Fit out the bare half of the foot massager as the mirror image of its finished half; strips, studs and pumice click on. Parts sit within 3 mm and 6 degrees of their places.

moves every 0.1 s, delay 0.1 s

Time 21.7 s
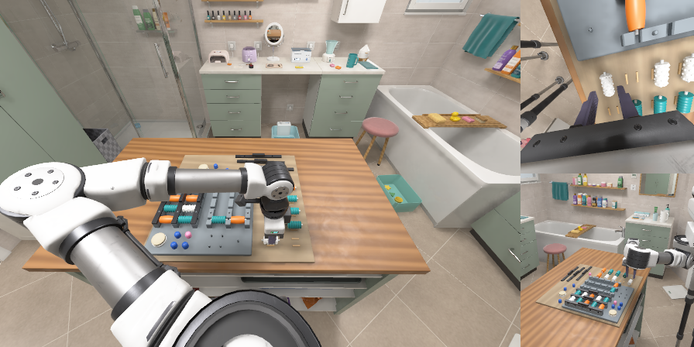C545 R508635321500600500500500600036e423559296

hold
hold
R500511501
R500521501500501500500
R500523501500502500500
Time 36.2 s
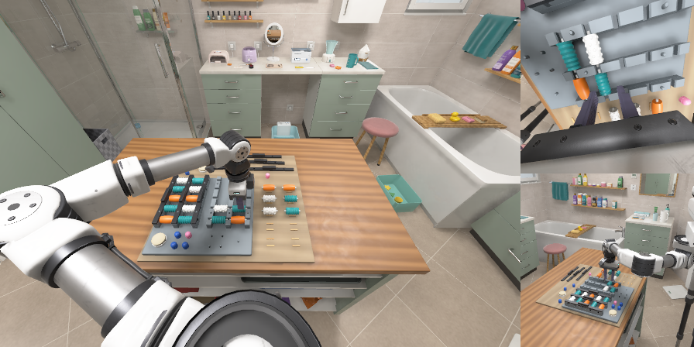C545 R487630351500600500503500600036e419562291

R548490529
R550494529500502500500
R550498529
R549500529501502500500
R546503527
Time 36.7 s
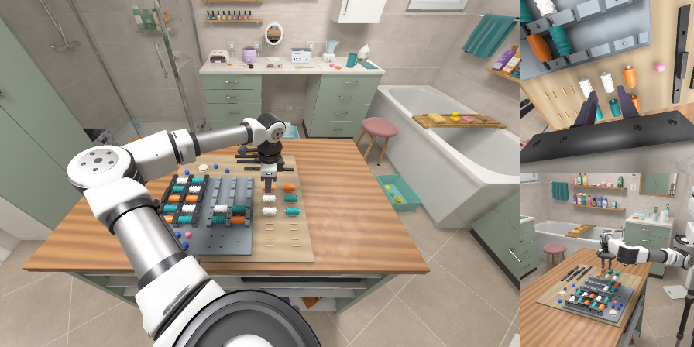C545 R512628366500600500506500600036e438561314

R541506524500502500500
R534509520
R528511517
R518515511
R509517506
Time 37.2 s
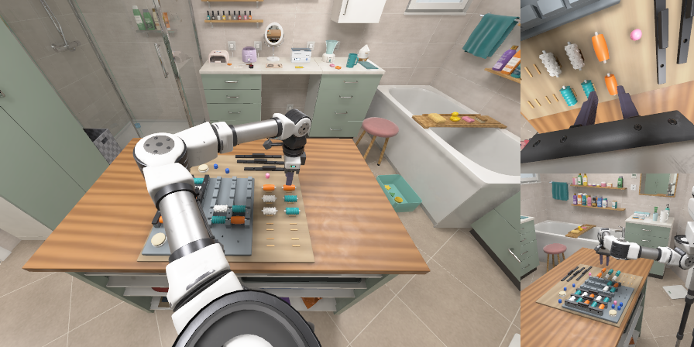C545 R528632375500600499508501600036e453565325

R503514502
R501508500501501499500
R500504500
hold
hold
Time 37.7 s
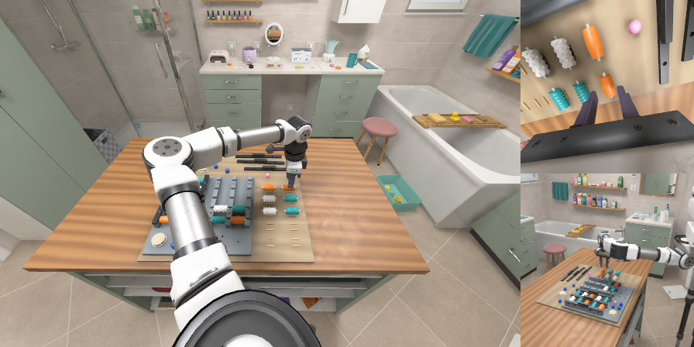C545 R529637375500600500508500600036e453567326

hold
R500506500500496500500
R499513501500493500500
R499517501
R500516501500498500500
R500512501
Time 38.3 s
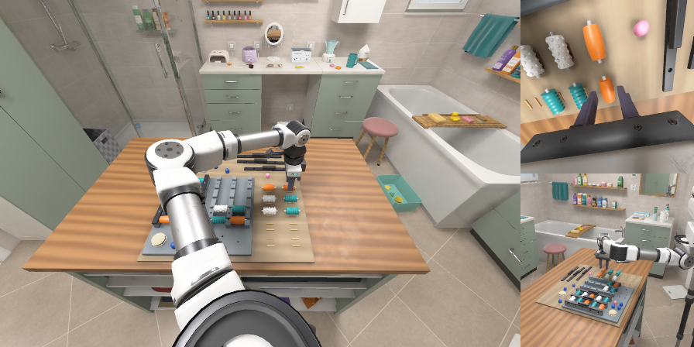C545 R529642376500600500502500600036e453570326

R500509500
R500505500
hold
hold
R500499500500500500464
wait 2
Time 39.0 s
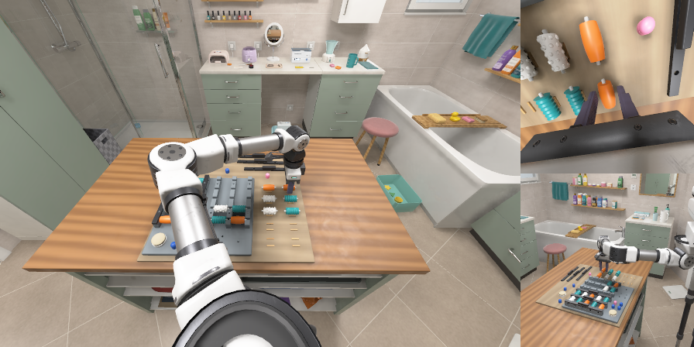C545 R529645376500600500502500600036e454571327

hold
hold
hold
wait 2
R499491500
R496481499
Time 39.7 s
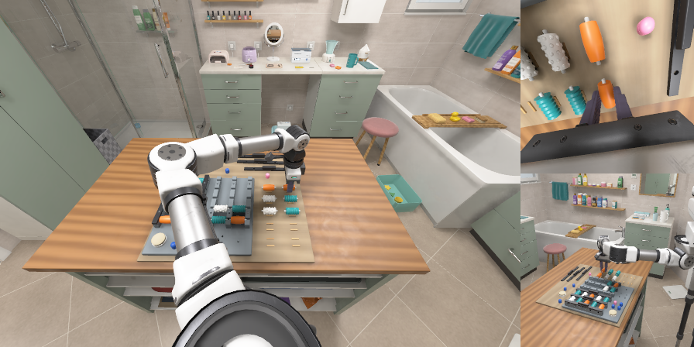C545 R529644376500600500502500600024e453570326

R482471495500500498500
R469468490500500497500
R464474490500499497500
R469484491499500498500
R472490492499500498500
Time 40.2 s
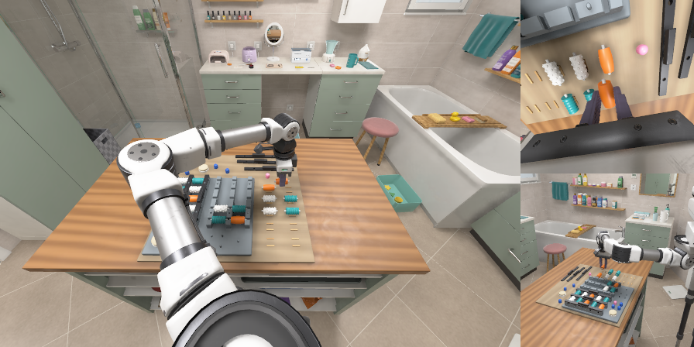C545 R517632373504600500501499600024e441565318

R473490492
R472491492500500498500
R472493492
R471494492500500498500
R471494492500500498500
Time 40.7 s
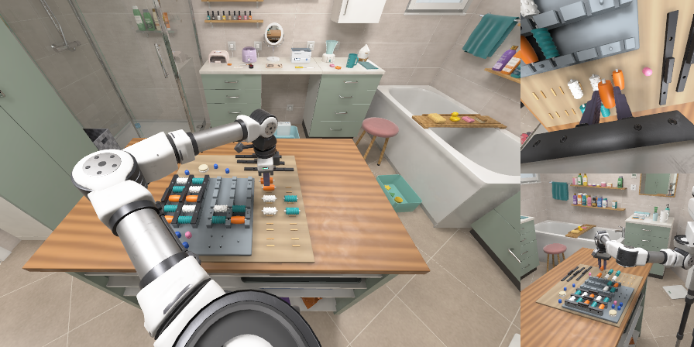C545 R503627369507600500502500600024e431563307

R471495492500499498500
R472496492
R472497492500500498500
R470497491
R462498490500500497500
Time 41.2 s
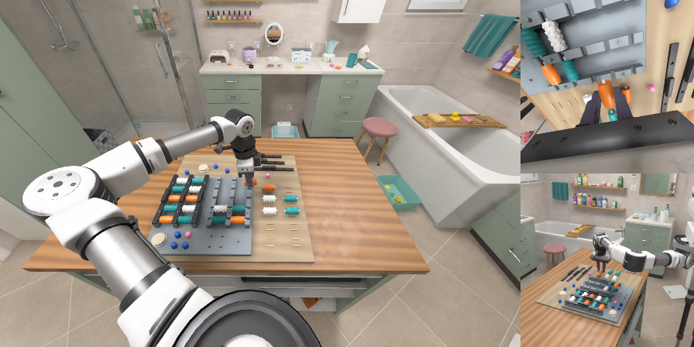C545 R489625365511599500501500600024e421564295

R456500488499500497500
R457504488499499497500
R464508489500499498500
R476513493500500499500
R487516496500500499500
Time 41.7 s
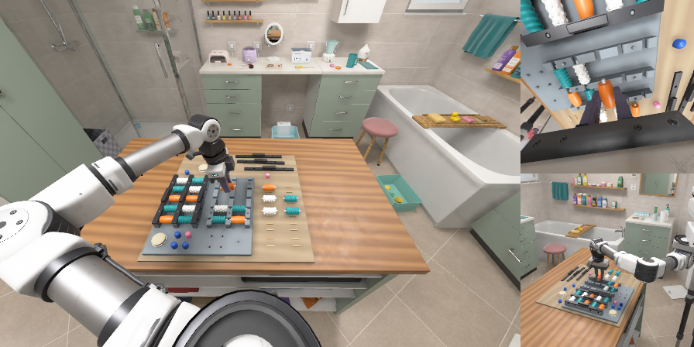C545 R469627359515599500500500600024e413568281

R495515499
R499510500
R500504500
hold
hold
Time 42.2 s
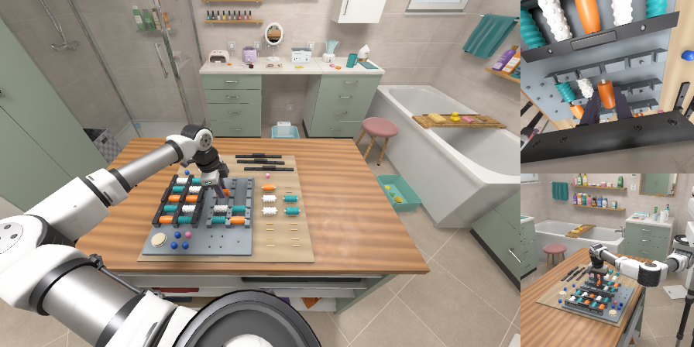C545 R467632359516599500500500600024e413571280

hold
R498505500500501500500
R497510500500502500500
R496513500
R497511501500500501500
R498510501500500506500
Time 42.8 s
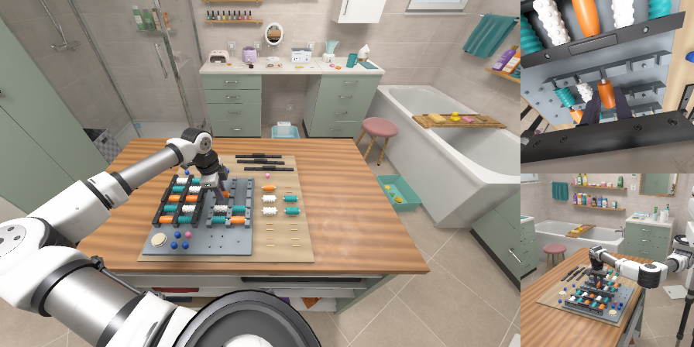C545 R466636359516599499502500600024e413573280

R500510500500500510500
R500510500500500512500
R500508500501500509500
R500505500501500506500
R500502500500500502500
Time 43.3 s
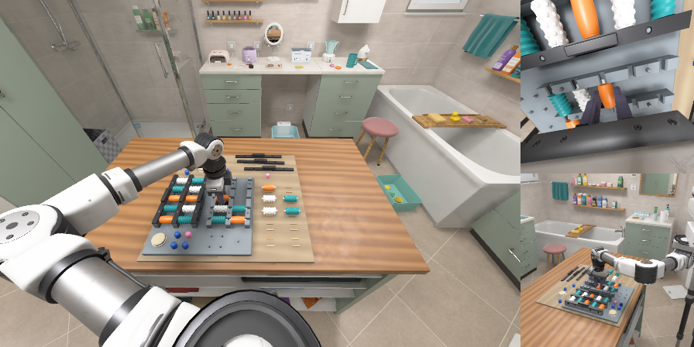C545 R466640359501600500502500600024e415569284

hold
hold
R500501500500500500510
R500501500500500500507
hold
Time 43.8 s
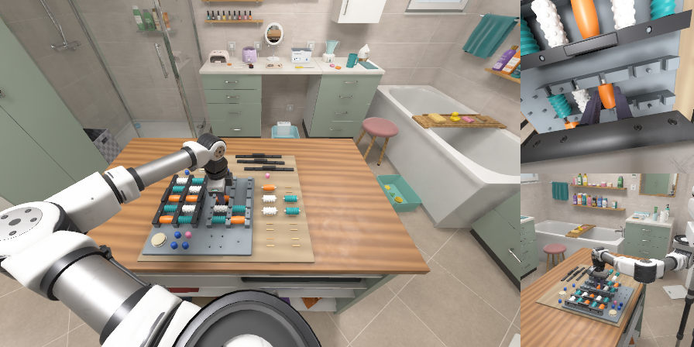C545 R466640359500600500502500600025e415569285

hold
hold
hold
hold
hold
R500491500
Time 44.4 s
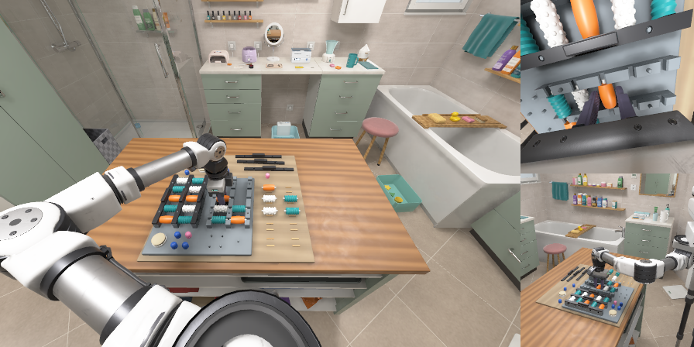C545 R466640359500600500502500600031e415569285

R501483500500500500505e501495500
R508476503
R518477507500501500500
R533481514
R546487519
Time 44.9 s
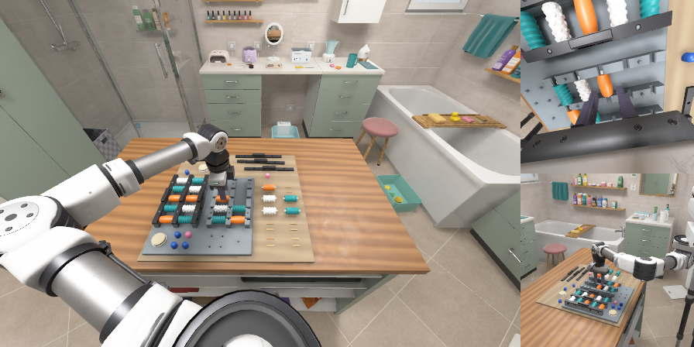C545 R469632360500600500502500600036e416566287

R553492522500501500500
R554496522500502500500
R551501521
R547504519
R540507516500501500500
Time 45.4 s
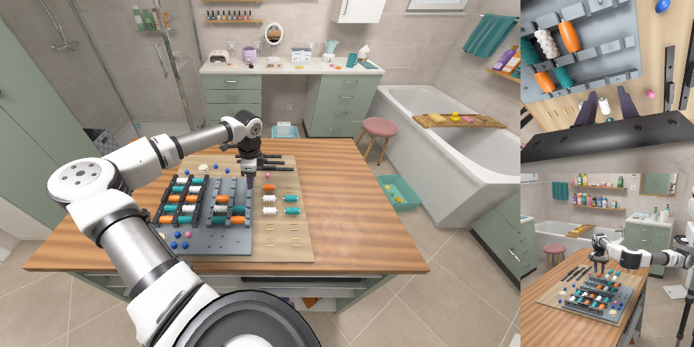C545 R494629370500600500505500600036e430564306

R533510513
R522513509
R512515506
R504514503
R501510501
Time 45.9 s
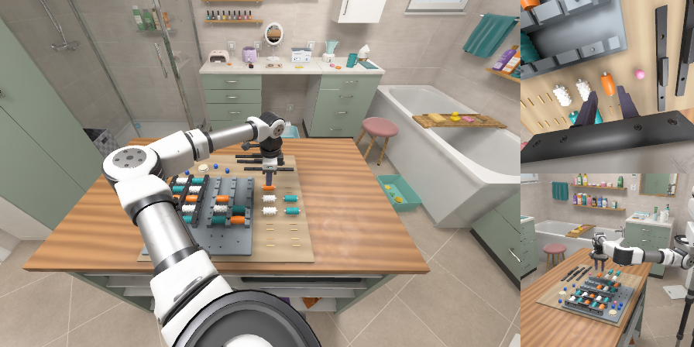C545 R509635376499600499506501600036e441567318

hold
R500501499
hold
hold
hold
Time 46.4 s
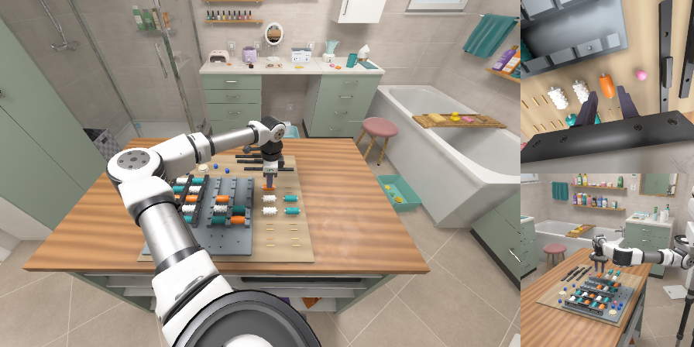C545 R509637376500600500506500600036e440568317

R499509500500498500500
R499518500500496500500
R499521500500496500500
R500516500
R500509500
hold
